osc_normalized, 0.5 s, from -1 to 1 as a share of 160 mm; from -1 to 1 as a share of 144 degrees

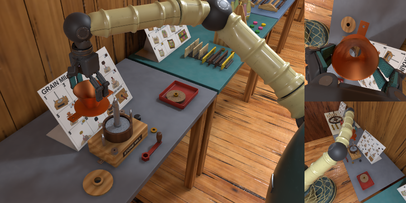R 846 -24 334, 1 0 -100, 96 -26 1, 107. Base. Camera 398 615 903, 25 -73 -63, -95 -33 0

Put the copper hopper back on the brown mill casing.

[-0.263, -0.464, -0.007, 0.000, 0.000, 0.000, -0.74, 0.000, 0.000, 0.000]
